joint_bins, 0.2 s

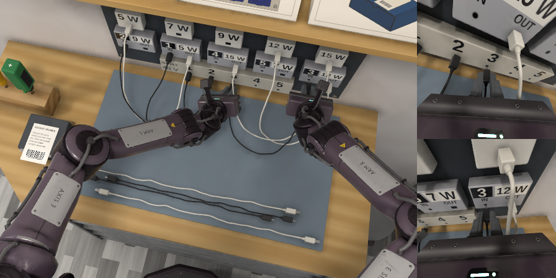R joints 88 38 -123 79 -11 -31 -58, 729 -227 182, 82 0 -57, 0 -100 0, 13. L joints 70 4 -121 50 -4 -29 -39, 728 -15 94, 82 -20 -54, 0 -94 34, 13. Torso joints 838. Base. Camera 149 -68 1202, 35 7 -93, 21 -98 0

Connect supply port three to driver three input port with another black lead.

127 126 129 123 127 131 128 0 126 125 129 120 128 133 128 0 128 128 128 128
